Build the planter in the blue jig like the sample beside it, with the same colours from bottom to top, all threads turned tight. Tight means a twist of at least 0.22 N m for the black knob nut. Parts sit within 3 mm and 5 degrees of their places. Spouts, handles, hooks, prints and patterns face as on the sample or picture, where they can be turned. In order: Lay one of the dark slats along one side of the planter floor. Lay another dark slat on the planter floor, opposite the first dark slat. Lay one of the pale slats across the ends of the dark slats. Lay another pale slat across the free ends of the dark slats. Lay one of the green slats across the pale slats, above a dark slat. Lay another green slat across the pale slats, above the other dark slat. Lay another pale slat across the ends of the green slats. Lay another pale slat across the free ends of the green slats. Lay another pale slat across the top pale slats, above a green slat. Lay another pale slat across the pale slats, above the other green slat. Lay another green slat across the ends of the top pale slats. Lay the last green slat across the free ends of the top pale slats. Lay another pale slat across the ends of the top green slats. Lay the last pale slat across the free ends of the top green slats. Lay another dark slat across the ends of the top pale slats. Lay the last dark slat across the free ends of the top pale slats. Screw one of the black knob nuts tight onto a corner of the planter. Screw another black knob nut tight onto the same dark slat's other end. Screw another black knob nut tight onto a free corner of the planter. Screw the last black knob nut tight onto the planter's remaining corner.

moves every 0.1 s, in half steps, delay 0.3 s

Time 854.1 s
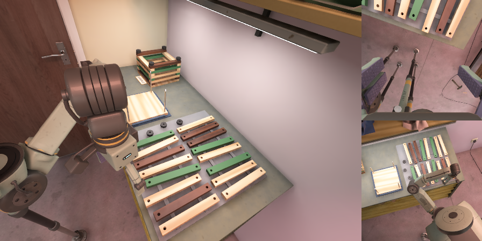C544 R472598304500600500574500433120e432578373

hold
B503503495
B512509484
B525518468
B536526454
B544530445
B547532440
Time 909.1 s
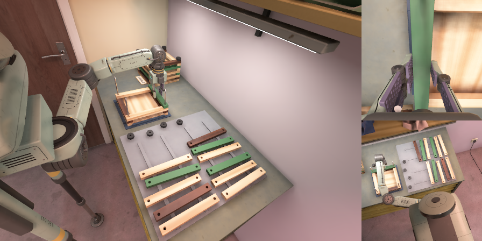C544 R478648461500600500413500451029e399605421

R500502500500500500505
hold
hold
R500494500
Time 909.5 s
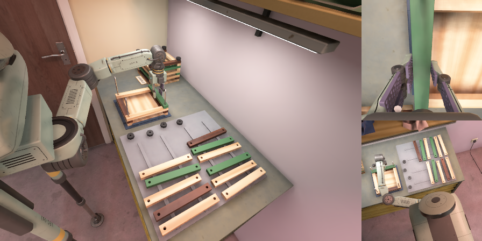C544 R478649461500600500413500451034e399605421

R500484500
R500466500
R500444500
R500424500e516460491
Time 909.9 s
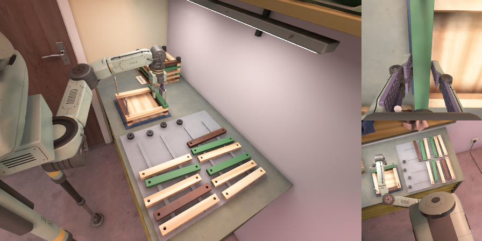C544 R478647461500600500413500451034e399605421

R501404498e522448488
R509396489500496500500e529446486
R523400477500490500500e539446485
R539420459500480500500e543452486
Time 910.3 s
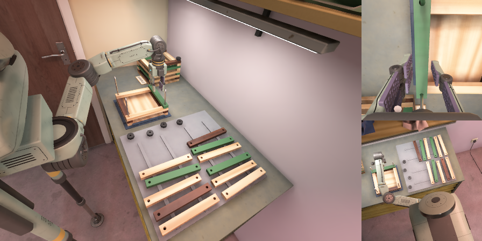C544 R478632461500600500413500451034e403597419

R560446439500470500500e547462488
R572472425500464500500e544476491
R575492423500462500500e543482493
R577500421500462500500e544484491
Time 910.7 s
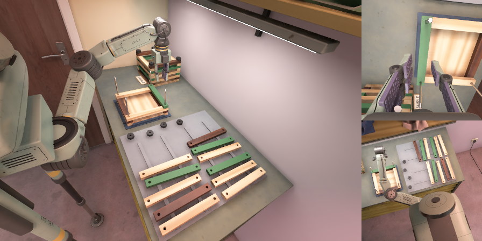C544 R487614453500600500421500439034e411587416

R577502421498460499500e548484489
R574506422498460499500e551488488
R574510422500460500500e554490488
R572518425500462500500e552492487
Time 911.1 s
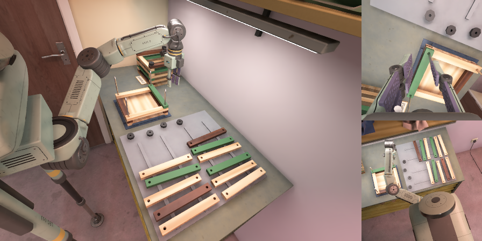C544 R503613436500600500441500419034e421583414

R571528427498462499500e551496488
R569536428498462499500e551502488
R567544432500462500500e554518495
R567552432501460498500e559534498
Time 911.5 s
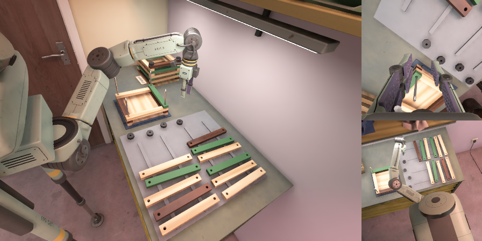C544 R519617419499600500466500406034e433581411

R566556433499460497500e557530494
R564558432498462499500e557522487
R563558434500462500500e558516481
R562556436501462498500e558516478
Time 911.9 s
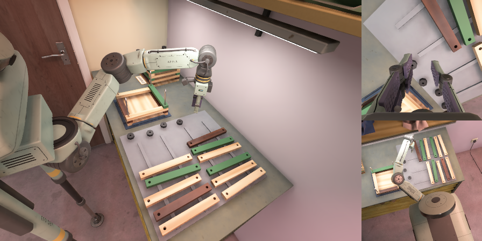C544 R533628404500600500495500400034e445586410

R563558434501462498500e560520475
R557552440498466499500e555520475
R548542450498470499500e547516476
R536532464501478498500
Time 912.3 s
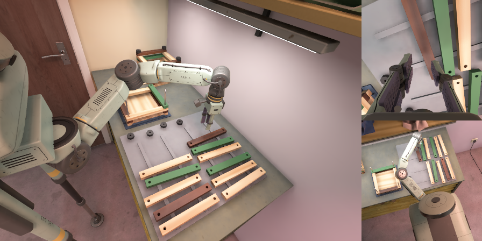C544 R547640390499600500523501403034e459590405

R523522477501486498500
R512512489
R505502496498498499500
hold
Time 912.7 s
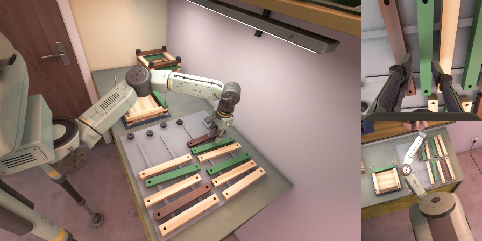C544 R555648381499600500540501408034e467593400

hold
hold
R500506500
R500512500
R500524500
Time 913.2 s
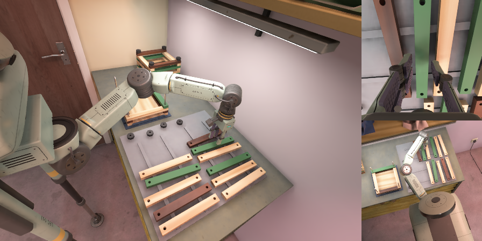C544 R556648381500600500540500409034e467594400

R500534500
R500540500
R500538500e499510504
R500528500
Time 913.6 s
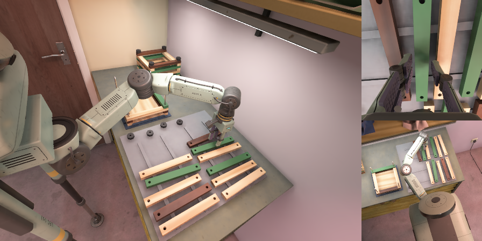C544 R556653381500600500540500409034e468596401

R500516500
R500508500
hold
hold
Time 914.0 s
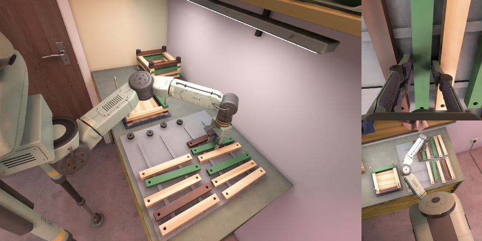C544 R556659381500600500540500408034e468598402

R500500500500498500485
R500502500
hold
hold
hold
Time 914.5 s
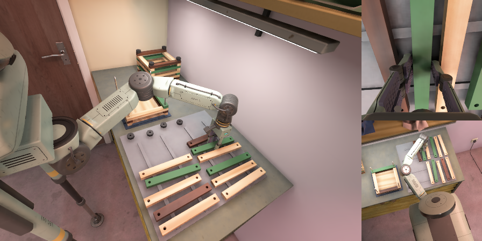C544 R556659381500600500541500409033e468598402

hold
hold
hold
hold
